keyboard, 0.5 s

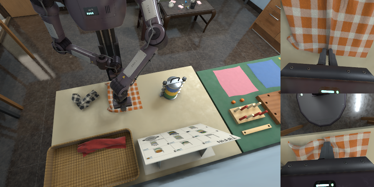R -152 830 592, 1 100 0, 98 -1 21, 0. L -104 830 364, 0 100 -1, 98 0 21, 7. Base. Camera 844, 1 86 51, 100 -1 0

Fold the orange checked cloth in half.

R> r11 s1 L> x7
